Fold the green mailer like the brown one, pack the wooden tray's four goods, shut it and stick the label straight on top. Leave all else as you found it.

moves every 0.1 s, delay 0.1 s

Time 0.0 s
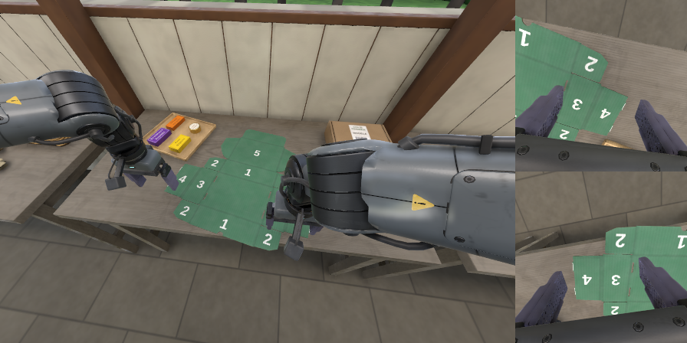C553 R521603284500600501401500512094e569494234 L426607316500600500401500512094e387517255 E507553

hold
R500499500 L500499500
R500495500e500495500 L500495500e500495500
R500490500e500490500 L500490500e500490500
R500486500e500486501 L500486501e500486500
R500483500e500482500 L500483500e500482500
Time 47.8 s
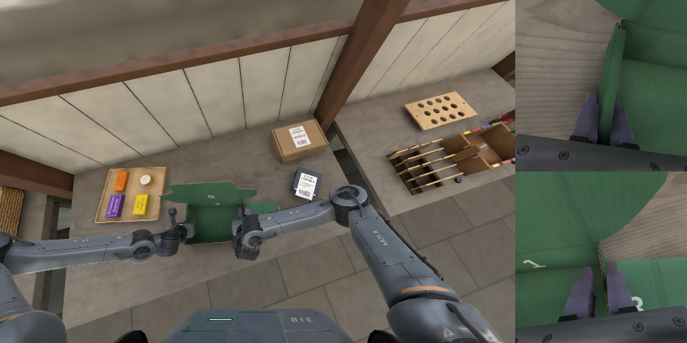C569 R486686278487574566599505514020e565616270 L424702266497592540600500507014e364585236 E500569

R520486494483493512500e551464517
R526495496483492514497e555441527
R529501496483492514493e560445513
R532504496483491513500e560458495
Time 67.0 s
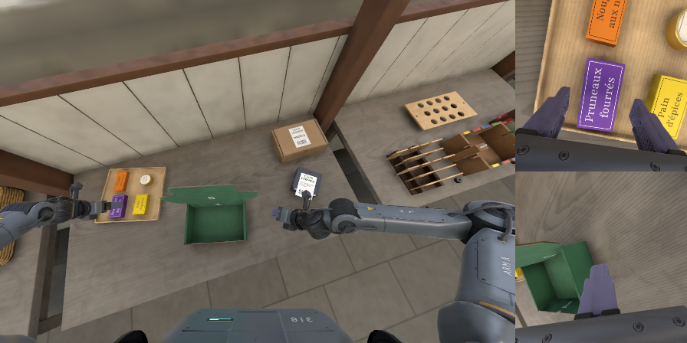C569 R518674273451583527584553489000e625591254 L335692282498597526599499510078e355570215 E500569

L500511501500499501496
L501522502500498500500
L502523501
L500518500500499500496
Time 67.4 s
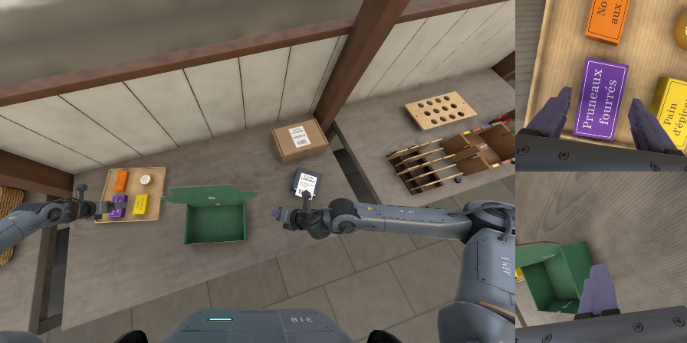C569 R518674273451583527584553489000e625591254 L335697282497597526599500512075e356572218 E500569

L499512499
L500507500500500500496
hold
L500501500500500501496
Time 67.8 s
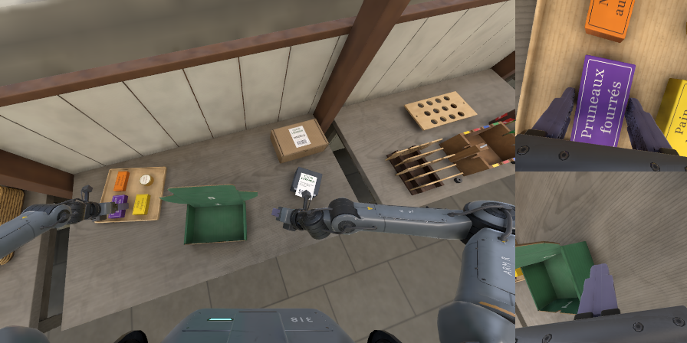C569 R518674273451583527584553489000e625591254 L335703282497597526599500512067e357575222 E500569

L501500500
L501500500500500500496
hold
L500500500500500500496
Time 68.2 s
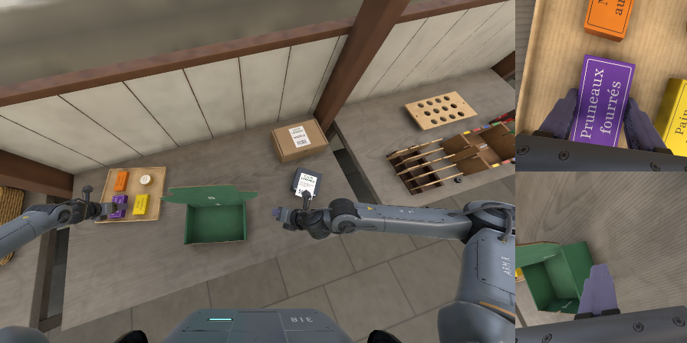C569 R518674273451583527584553489000e625591254 L335703282497597526599500512059e357575222 E500569

L500500500
L500500500500500500496
hold
L500500500500500500496
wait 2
L501474500
L505450499
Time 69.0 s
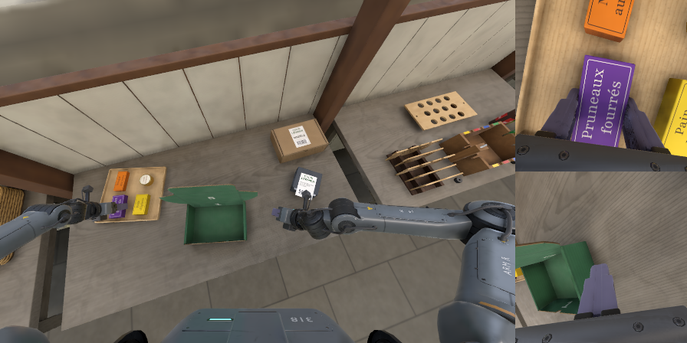C569 R518674273451583527584553489000e625591254 L335703282497597526599500512055e357575222 E500569

L520451494500501500500
L542469489
L555483486500501499500
L557490485500501499500
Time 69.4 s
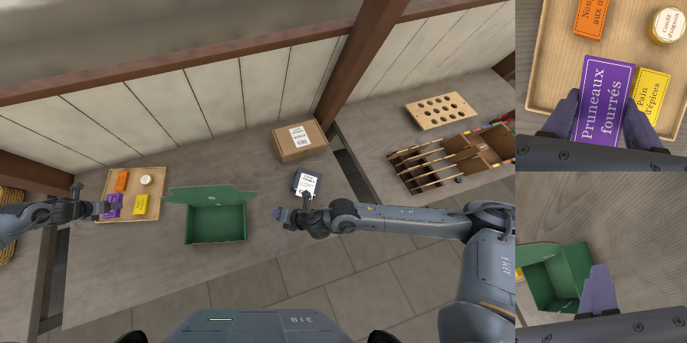C569 R518674273451583527584553489000e625591254 L345685280497597526599500512055e354566207 E500569

L558493484500501500500e501497486
L560494484500502500500e501500491
L560494485e500501497
L559494485500501499500
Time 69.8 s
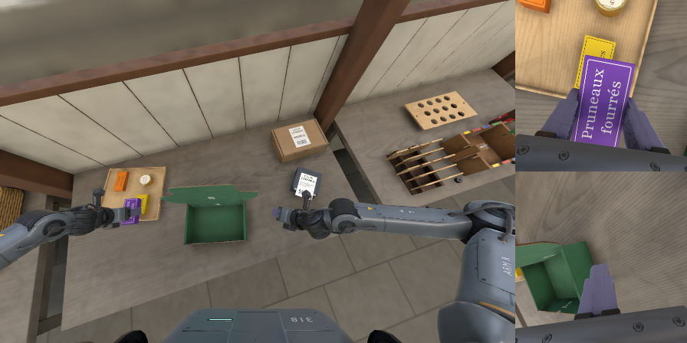C569 R518674273451583527584553489000e625591254 L371681273497597526600501510055e354564201 E500569

L559494485
L559494485500501500500
L559495489500502500500
L560496493
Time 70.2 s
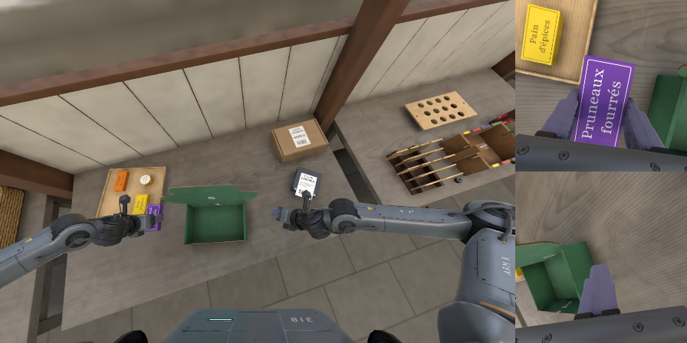C569 R518674273451583527584553489000e625591254 L397678266497596526600500508055e354566205 E500569

L561498499e511518560
L561499502e521520574
L561499505
L561500504
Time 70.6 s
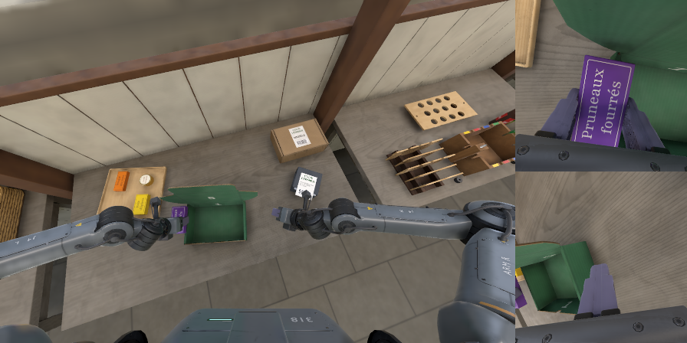C569 R518674273452583527584553489000e625591254 L421677265498596526600500507055e359574230 E500569

L562500504
L562500505e571521573
L562500504e577515563
L559503504e577510549
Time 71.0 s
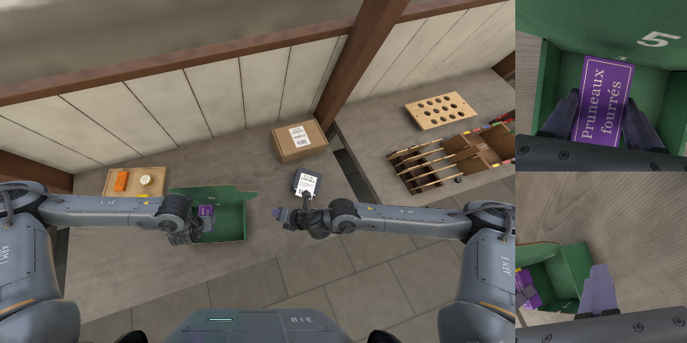C569 R518674273452583527584553489000e625591254 L448677267498596526600500507055e384584264 E500569

L549518503e561516528
L536535502e539526508
L519549500e516530494
L505554500e501527488
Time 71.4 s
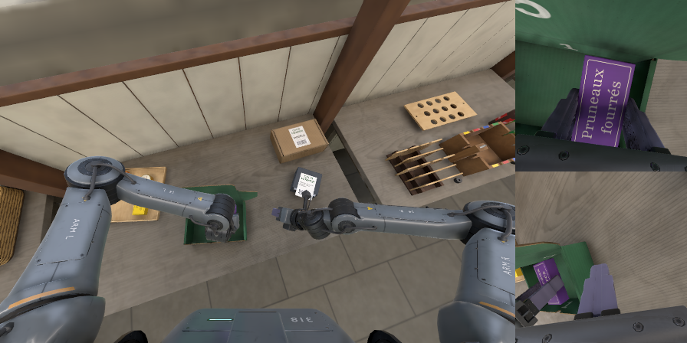C569 R518674274452583527584553489000e625591254 L471683269498597526600500507055e411592278 E500569

L499540500e496517490
L498522500500500499510
L498509500500500500506
L498503500500500500500
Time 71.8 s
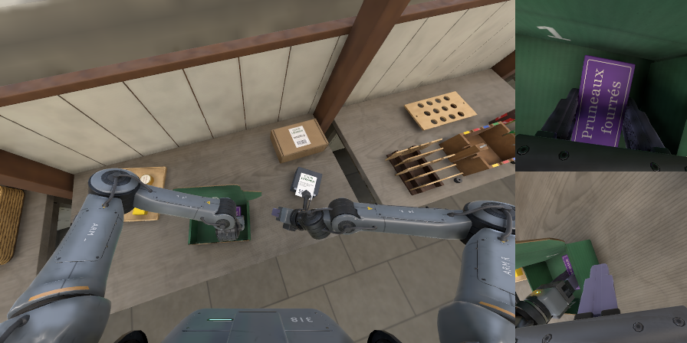C569 R518674274452583527584553489000e625591254 L474703269498597526600500507055e411600274 E500569

L500500500
hold
hold
hold
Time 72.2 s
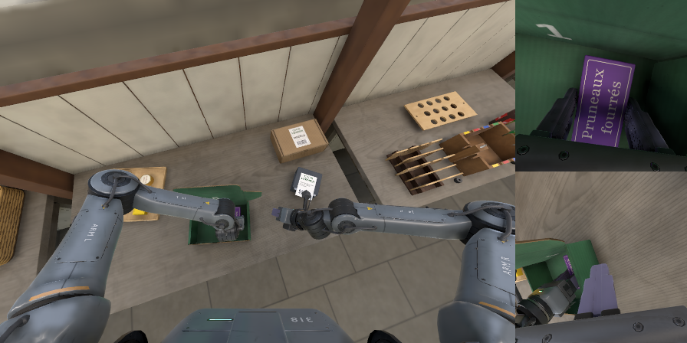C569 R518674273451583527584553489000e625591254 L474704269498597526600500507061e411601274 E500569

hold
L500500500500500500496
hold
L500500500500500500496
hold
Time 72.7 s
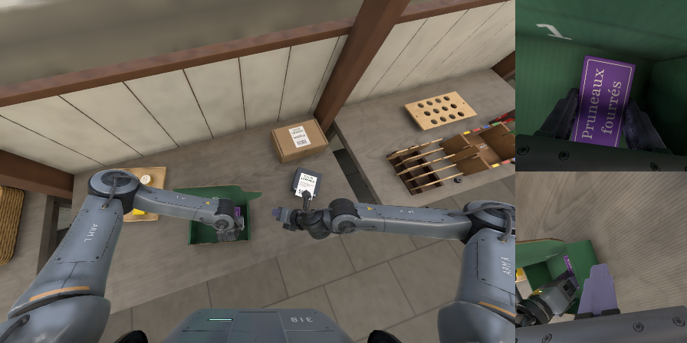C569 R518674273451583527584553489000e625591254 L474704269498597526600500507056e411601274 E500569

L500500500500500500496
hold
L500500500500500500496
hold
L500499500
L500497500
L505497500
L512498500
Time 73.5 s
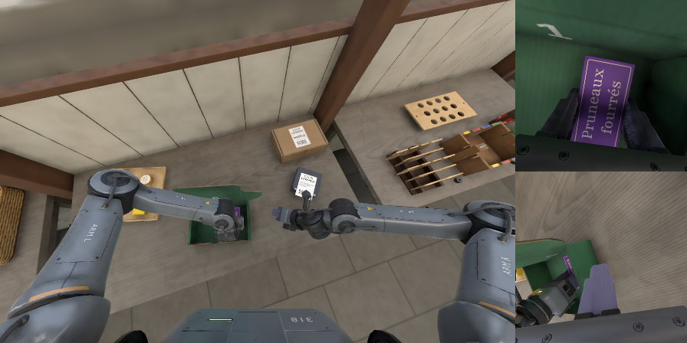C569 R518674273451583527584553489000e625591254 L474703269498597526600500507055e411601274 E500569

L514500500500499500500
L507502500
L501503500500500500510
L499501500500500500506
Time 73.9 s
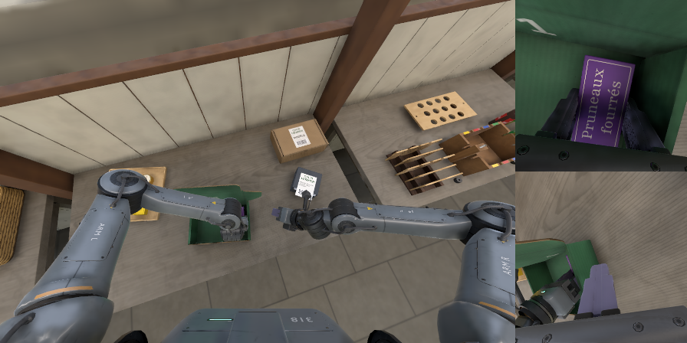C569 R518674273452583527584553489000e625591254 L478703269498597526600500508055e415602275 E500569

hold
hold
L500500500
hold
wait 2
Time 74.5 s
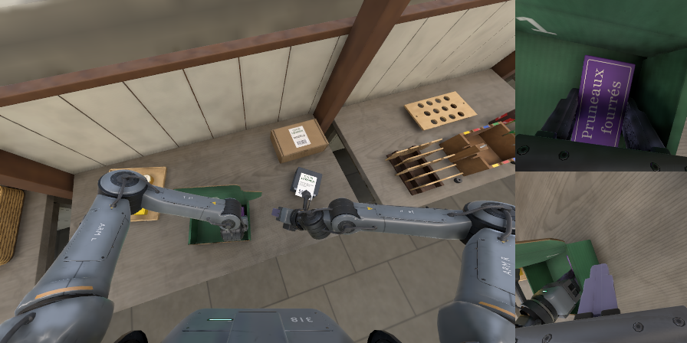C569 R518674273451583527584553489000e625591254 L478704269498597526600500508055e415603275 E500569

hold
hold
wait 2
L501473497
L501447493e507476515
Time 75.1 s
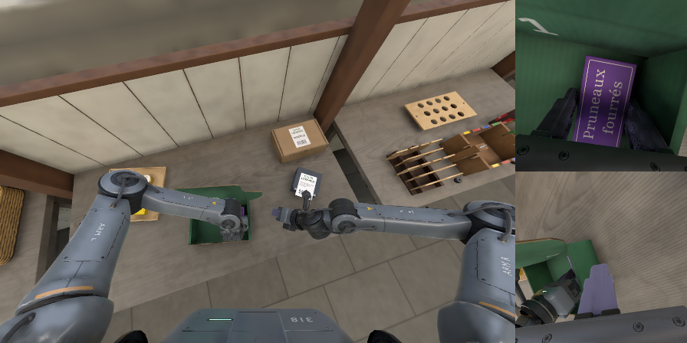C569 R518674273451583527584553489000e625591254 L478704269498597526600500508061e415602275 E500569

L495439492e507466519
L485445492e498466514
L464466493e470474499
L446487495e440483481
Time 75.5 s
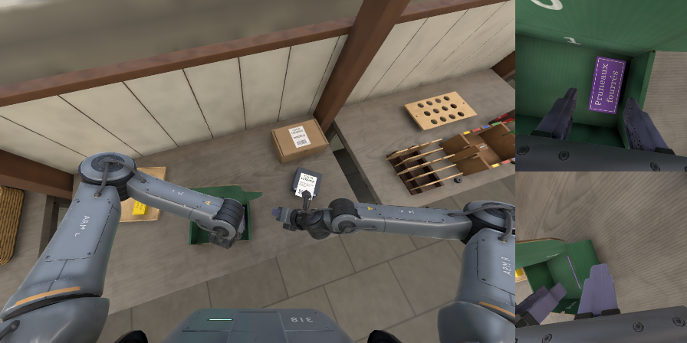C569 R518674273451583527584553489000e625591254 L475680265499597526600499508061e416590281 E500569

L438497494e424486465
L439499494e420485450
L442500495e421482437
L444500496
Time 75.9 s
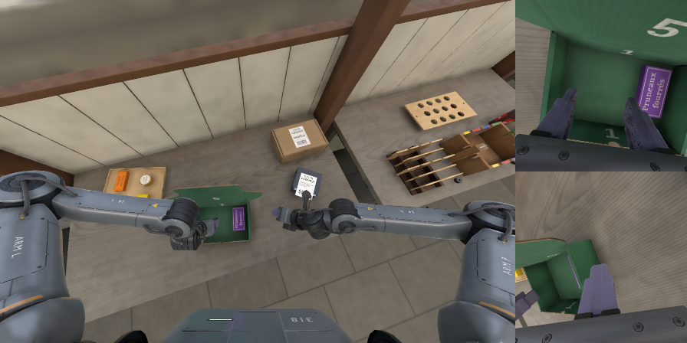C569 R518674273451583527584553489000e625591254 L447676263498597526600500508061e385583266 E500569

L445500496
L443500496
L442500502
L442502513
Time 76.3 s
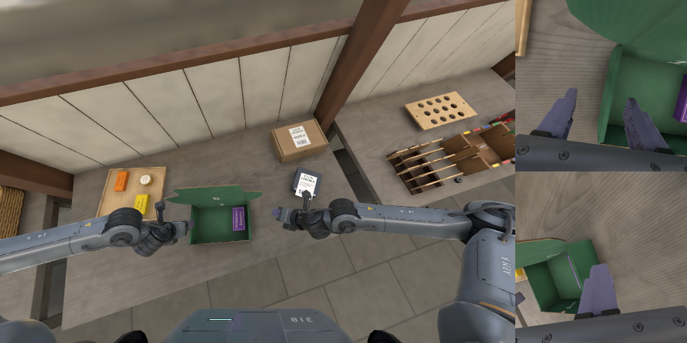C569 R518674273451583527584553489000e625591254 L426676261498597526600500508061e359574231 E500569

L443504523
L445504529500501500500
L446504532500501500503
L447504533
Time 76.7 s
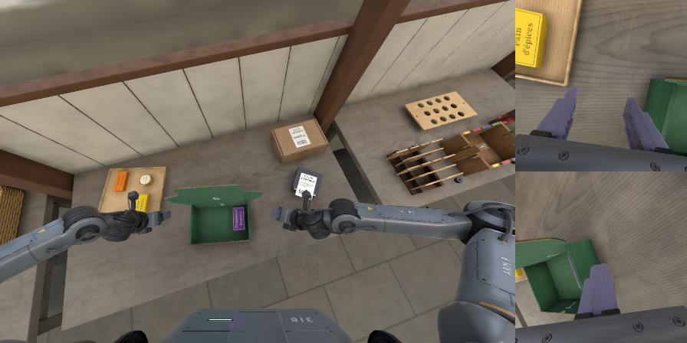C569 R518674273451583527584553489000e625591254 L398678272498597525600500507061e355567210 E500569

L447505533
L448505534
L448505534501501501504
L447504533
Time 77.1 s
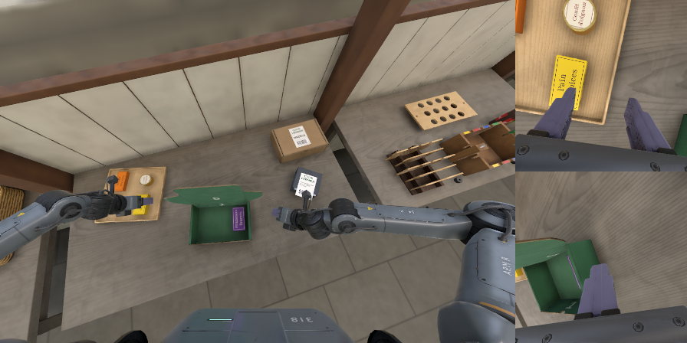C569 R518674273451583527584553489000e625591254 L374680286499597526600500507065e355567212 E500569

L447505533500501500500e503502524
L447505533
L446503534
L447505532
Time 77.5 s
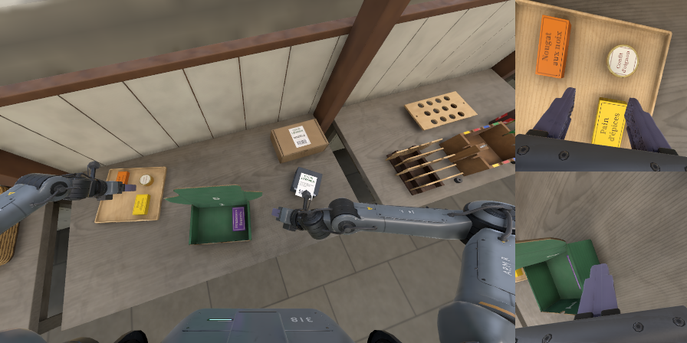C569 R518674273451583527584553489000e625591254 L350682301499597526600499505065e356569222 E500569

L452512530
L462527524500500501500
L475531514
L490519506
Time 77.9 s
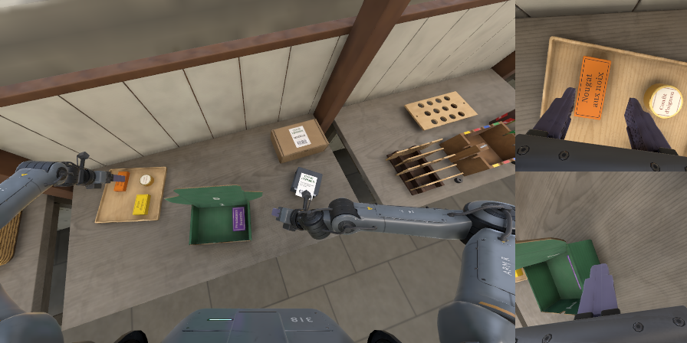C569 R518674274451583527584553489000e625591254 L333688312499597526600499505065e364576240 E500569

hold
hold
hold
L498511501500499500496
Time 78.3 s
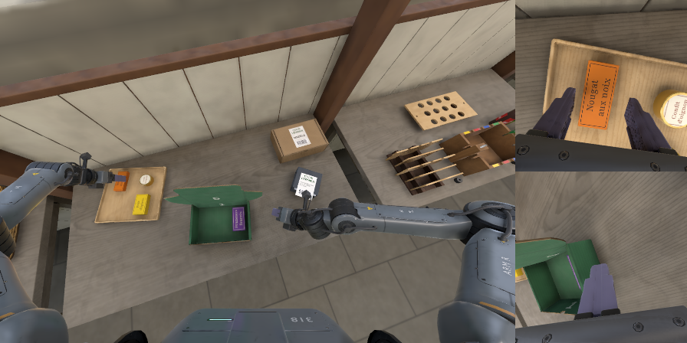C569 R518674273451583527584553489000e625591254 L330693313499597526600500505065e367581244 E500569

L497521502500498500500
L500522501
L499516500
L499510499500500500496
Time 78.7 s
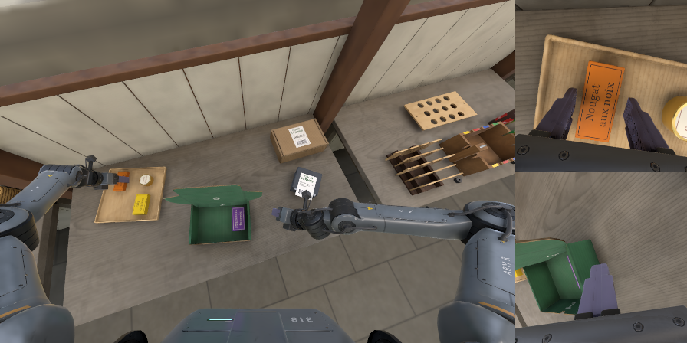C569 R518674273452583527584553489000e625591254 L330700314499597526600500507061e371587248 E500569

L500506500
L500502500500500500496
hold
L499500500500500501496
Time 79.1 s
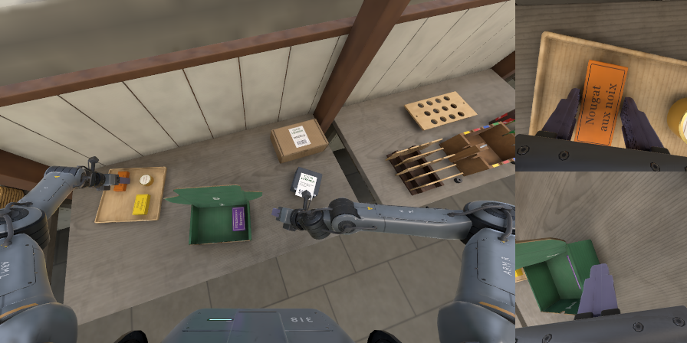C569 R518674273451583527584553489000e625591254 L330703314499597526600499507054e373590249 E500569

hold
L501500500500500500496
hold
L500500500500500500496
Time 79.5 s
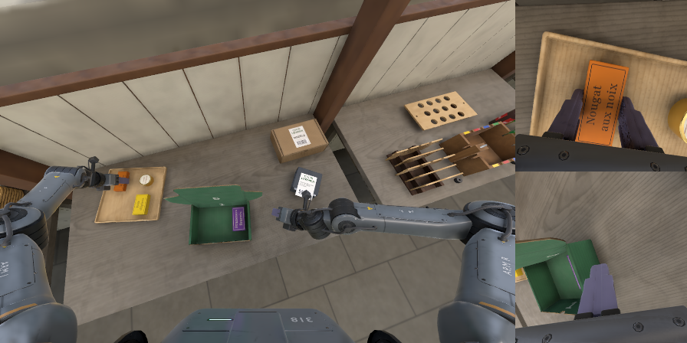C569 R518674273451583527584553489000e625591254 L330703314498597526600500507046e373590249 E500569

hold
L500500500500500500496
hold
L500500500500500500496
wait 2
L501473499500500500505
L505449497
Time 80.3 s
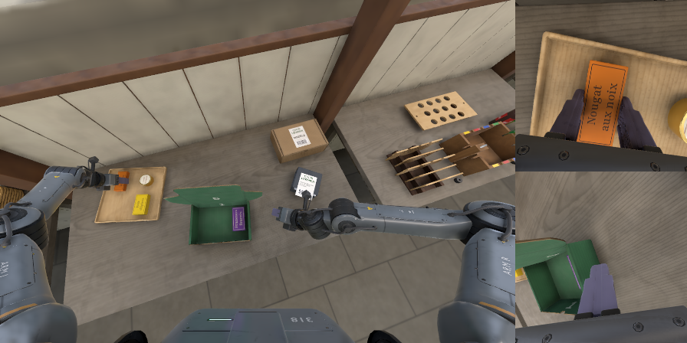C569 R518674273451583527584553489000e625591254 L329703314498597526600500507044e373590249 E500569

L517452487
L538472476500500499500
L550485469
L553490468
